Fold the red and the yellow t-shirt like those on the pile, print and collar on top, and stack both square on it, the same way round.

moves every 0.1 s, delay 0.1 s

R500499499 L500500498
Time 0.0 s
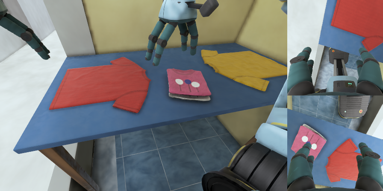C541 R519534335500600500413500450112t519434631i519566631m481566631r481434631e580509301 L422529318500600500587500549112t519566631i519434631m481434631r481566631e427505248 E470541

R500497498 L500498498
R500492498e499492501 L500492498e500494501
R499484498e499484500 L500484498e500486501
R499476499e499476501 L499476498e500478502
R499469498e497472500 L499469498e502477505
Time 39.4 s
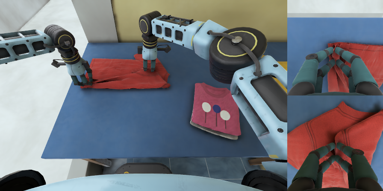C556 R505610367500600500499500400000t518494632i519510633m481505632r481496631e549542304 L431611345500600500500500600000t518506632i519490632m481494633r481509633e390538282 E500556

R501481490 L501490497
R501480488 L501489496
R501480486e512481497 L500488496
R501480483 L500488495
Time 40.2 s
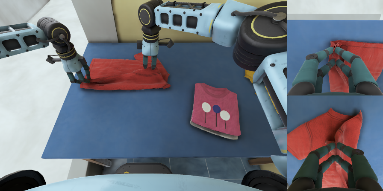C556 R505599359500600500499500400000t518494632i519510633m481505632r481496631e557532303 L431605343500600500500500600000t518506632i519490632m481494633r481509633e388536280 E500556

R501487473 L501488489
R501488471 L500489488500500500500
R501489469e516484492 L500490486
R501490468e515485492 L500491486
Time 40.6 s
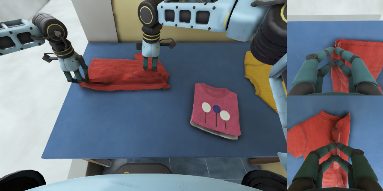C556 R505594351500600500499500400000t518494632i519510633m481505632r481496631e563527301 L431601340500600500501500600000t518506632i519490632m481494633r481509633e387535278 E500556

R501493469e513486492 L501492486
R501494470 L501493486
R501496473 L501494487
R501497477 L500495489
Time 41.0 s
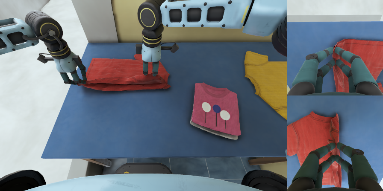C556 R505591341500600501499501400000t518494632i519510633m481505632r481496631e568521298 L431598336500600500501500600000t518506632i519490632m481495633r481509633e384534275 E500556

R501498484
L501498496
L501499498
hold
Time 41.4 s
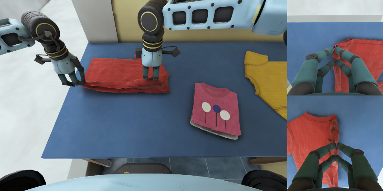C556 R505591335500600500499500400000t518494632i519510633m481505632r481496631e570519297 L430597333500600500501500600000t518506632i519490632m481495633r481509633e383535273 E500556

hold
hold
hold
hold
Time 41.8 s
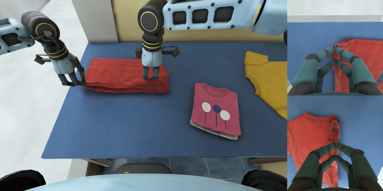C556 R505591335500600500499500400000t518494632i519510633m481505632r481496631e570519297 L430597333500600499501501600000t519506632i519490632m481495633r481509633e383535273 E500556

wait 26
R501501493 L501500496
R500503488 L500502492
R500504482501499501500 L500503488
R500505479e505495496 L500504486501500500500
R501506477 L500504485e495502492
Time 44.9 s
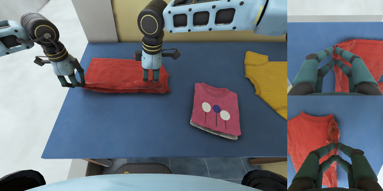C556 R505592332500600500499500400000t518494632i519510633m481505632r481496631e571519297 L430598331500600499501501600000t519506632i519490632m481495633r481509633e382535272 E500556

R501508475 L501505484e495500491
R501509474 L501506483
R501510473 L500507482
R500511473 L500507481
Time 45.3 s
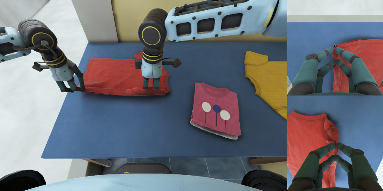C556 R505594325499600501500501400000t518494632i519510633m481505632r481496631e573517295 L430599326500600500501500600000t519506632i519490632m481495633r481509633e380535269 E500556

R500512473 L500508481
R501513473 L500508481
R501513474e499499500 L500508482
R501513475e498498500 L500508482
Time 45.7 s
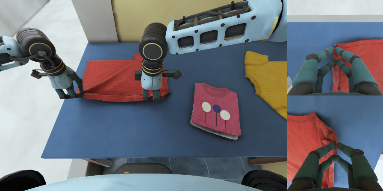C556 R505598316499600501500501400000t518494632i519510633m481505632r481496631e574517295 L430602321500600500501500600000t519506632i519490632m481495633r481509633e378538265 E500556

R501513477e496498500 L501508483
R501514479 L501509484
R501514481 L501509485
R501513483 L500508487
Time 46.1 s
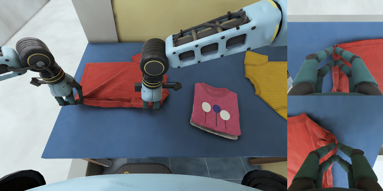C556 R505603308500600501500501400000t518494632i519510633m481505632r481496631e574516295 L430605315500600501501499600000t519506632i519490632m481495633r481509633e376540262 E500556

R501512485 L500507488
R501510486 L501506489
R501509489 L501505491
R501506492 L501503494
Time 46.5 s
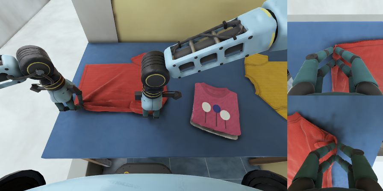C556 R505607303499600501500501400000t518494632i519510633m481505632r481496631e573517295 L430608311500600500501500600000t519506632i519490632m481495633r481509633e375542259 E500556

hold
hold
hold
hold
hold
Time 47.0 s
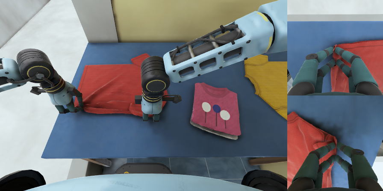C556 R505609302499600501500501400000t518494632i519510633m481505632r481496631e572517296 L430609310500600500501500600000t519506632i519490632m481495633r481509633e375542258 E500556

R500499500
hold
R500500500
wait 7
R501501498t500530479i500457466m500461468r500538468 L500501498t500470479i500543467m500542465r500458466
R501503497500500499500t500520487i500468478m500473480r500527480 L500503497t500480487i500532479m500530478r500469478
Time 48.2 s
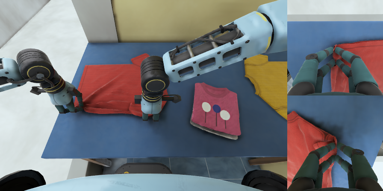C556 R504609302499600501500501400000t518494632i519510633m481505632r481496631e572517296 L430609310500600500501500600000t519506632i519490632m481495633r481509633e375542258 E500556

R501505497499500499500t500500496i500493494m500498495r500502495 L500503496500499500500t500500496i500508494m500504494r500493494
R501505497t500487499i500510498m500515499r500485499 L501503496t500514499i500491499m500486498r500510498
R501503497t500485500i500513499m500516500r500484500 L501502496t500515499i500487499m500483499r500513499
R501502496t500486501i500515501 L501502496t500515500i500485500m500483500r500514500
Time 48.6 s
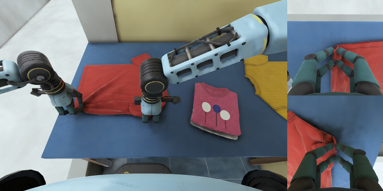C556 R505610301500600500500500400009t518487630i519512630m481511630r481489630e571518296 L430610309500600500500500600009t519514631i519488630m481489630r481512630e374543258 E500556

Rt500494501i500507501m500507501r500493501 L501501496t500505500i500493500m500492500r500507500
R501500496t500499500i500502500 L501500496m500498500r500502500
R501499497500501500500t500501500 L501498496i500501500
R501497497i500499500 L501497496t500499500
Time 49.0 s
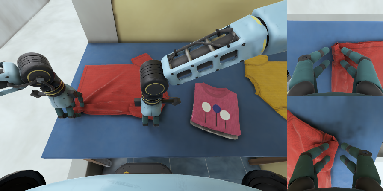C556 R505611300500600500500500400028t518478631i519522631m481521631r481480631e571518297 L430611308500600500500500600028t519522631i519478631m481478631r481522631e374543257 E500556

R501496497 L501496496
R501495497 L501496496
R501495498 L501495497
R500494499e499495498 L501494498
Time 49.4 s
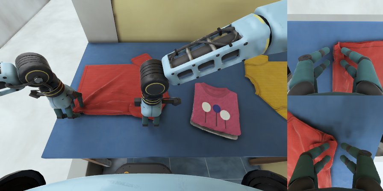C556 R505609300500600500499500400027t518478631i519521631m481521631r481479631e571518296 L430610307500600500500500600027t519522631i519479631m481478631r481522631e374543256 E500556

R499491502 L501492499
R497488505 L500490500
R494484510 L500487500
R492481514 L501484501
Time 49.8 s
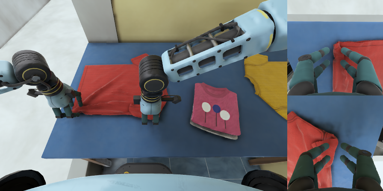C556 R504607301500600500499500400026t518478631i519521631m481521631r481479631e571516296 L429607307500600500500500600027t519522631i519479631m481478631r481522631e374543256 E500556

R490478517 L501482502
R490478518 L501482503
R492483513 L501486502
hold
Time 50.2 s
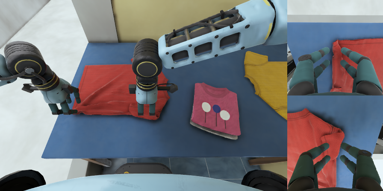C556 R501600307500600499499499400026t518478631i519521631m481521631r481479631e571516295 L430602308500600500500500600027t519522631i519479631m481478631r481522631e374542256 E500556

hold
hold
hold
R500503501t500499500i500502500m500502500r500498500 L500502499t500501500i500499500m500499500r500501500
R500507503 L500505499
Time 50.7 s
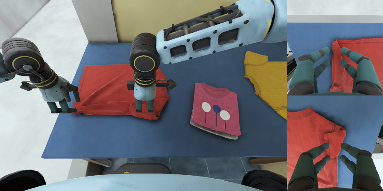C556 R500598308500600500499500400026t518478631i519521631m481521631r481479631e570516296 L430601308500600500500500600027t519522631i519479631m481478631r481522631e374542256 E500556

R499511504r500498500e494504503 L500509499
R499513505 L500512499
R498515505 L500514499
R498516506 L500515499
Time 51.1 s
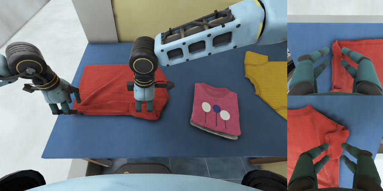C556 R499602309500600499499499400029t518477631i519523631m481523631r481477631e569517296 L429604308500600500500500600028t519523631i519478631m481478631r481522631e374542256 E500556

R498517506 L500515498
R498517506501499501500 L500515499500501500500
R498516506 L500514499
R498515505 L500513499
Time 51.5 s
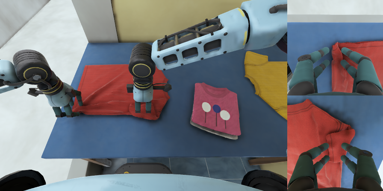C556 R498608312500600500499500400029t518477631i519523631m481523631r481477631e567520298 L429609308500600500501500600028t519523631i519478631m481478631r481523631e374544256 E500556

R498513505 L500512499
R499511503e493504502 L500510499
R500507502e495502501 L500506499
hold
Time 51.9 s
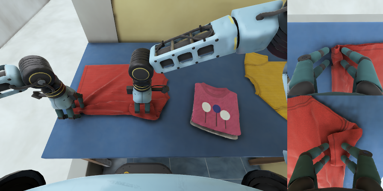C556 R497612313500600500500500400029t518477631i519523631m481523631r481477631e565523300 L429613308500600500501500600028t519523631i519478631m481478631r481523631e374544256 E500556

hold
hold
Rt500505500i500495500m500495500r500505500 Lt500496500i500504500m500504500r500496500
hold
Rt500505500i500495500m500495500r500505500 Lt500496500m500504500r500496500
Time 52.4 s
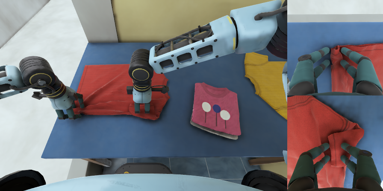C556 R497612314500600500500500400025t518480631i519521631m481521631r481479631e564522300 L429613308500600500501500600025t519521631i519480631m481479631r481521631e374545256 E500556

Rt500505500i500495500m500495500r500505500 Lt500496500i500504500m500504500r500496500
Rt500505500i500495500m500495500r500505500 Lt500496500i500504500m500504500r500496500
Rt500505500i500495500m500495500r500505500 Lt500496500m500504500r500496500
Rt500505500i500495500m500495500r500505500 Lt500496500i500504500m500504500r500496500
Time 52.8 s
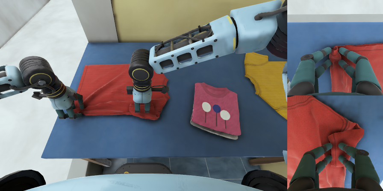C556 R497612314500600500500500400013t518486631i519515631m481515631r481485631e564522300 L429613308500600500501500600016t519516631i519484631m481484631r481517631e374545256 E500556

Rt500505500i500495500m500495500r500505500 Lt500496500i500504500m500504500r500496500
Rt500506500i500495500m500495500r500505500 Lt500496500m500504500r500496500
Rt500506500i500495500m500495500r500505500 Lt500496500i500504500m500504500r500495500
Rt500506500i500495500m500495500r500505500 Lt500496500i500504500m500504500
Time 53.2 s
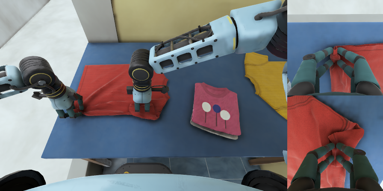C556 R497612314500600500500500400001t518492631i519510631m481509631r481490631e564522300 L429613308500600500501500600007t519511631i519488631m481488631r481513631e374545256 E500556

Rt500506500i500495500m500495500r500505500 Lt500496500m500504500r500495500
Ri500494500m500494500r500505500 Lt500496500i500504500m500499500r500495500
Ri500492499m500493500r500506500 Lt500495500i500504500r500495500
Rm500495499r500505499 Lt500495500i500505500m500498500r500494500
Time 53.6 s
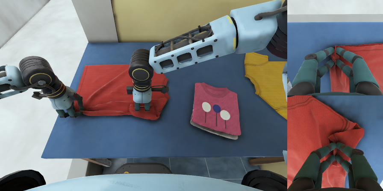C556 R497612314500600500500500400000t518496633i519509633m481507633r481493632e564522300 L429613308500600500501500600002t519508631i519490631m481490631r481508631e374545256 E500556

Rt500515492i500479488m500481489r500520489 Lt500494499i500506499r500494499
Rt500525484i500465475m500466475r500534476 Lt500498499i500503499r500494499
Rt500531477i500457463m500459464r500542464 Lt500491496i500512495m500509497r500490496
Rt501530478i500458464r500541465 Lt500481489i500528484m500525487r500476485
Rt501529479 Lt500472482i500540471m500538474r500464471
Lt500470479i500543466m500540470r500461466
